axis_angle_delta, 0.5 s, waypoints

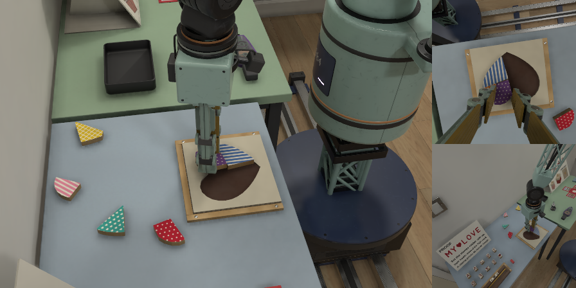R 488 361 844, -1 0 -100, 28 96 0, 37. Base. Camera 586 990 1511, -12 -69 -71, -99 17 1

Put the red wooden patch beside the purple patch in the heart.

position: 0.0 0.0 -0.1; gripper: 5.2
base: 0.0 0.0 0.0
